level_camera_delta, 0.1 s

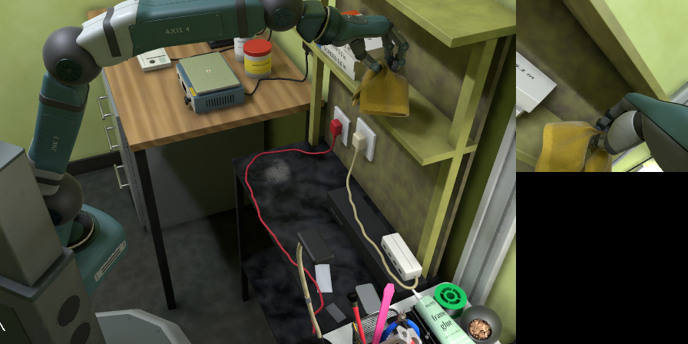R 225 509 873, 47 88 0, 88 -47 13, 5, tips 14 38 124, 22 55 127, 4 61 124. Camera 1672, -1 66 75, 100 2 0

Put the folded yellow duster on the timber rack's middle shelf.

R531502504499499494495t503516494i499486494m500498499
